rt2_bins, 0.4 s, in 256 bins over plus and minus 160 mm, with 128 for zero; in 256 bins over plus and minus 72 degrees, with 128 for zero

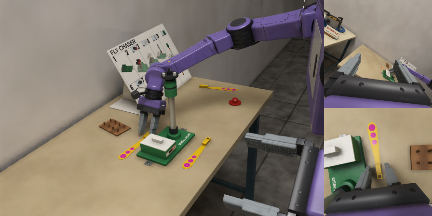R 646 -49 24, 12 43 -89, 96 -28 -1, 38. L 251 484 349, 97 -22 -7, -17 -89 43, 94. Base. Camera 220 872 670, 32 -82 -48, -94 -32 -8

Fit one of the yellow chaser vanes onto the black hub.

0 128 128 126 128 128 128 151 128 128 128 128 128 128 0 128 128 128
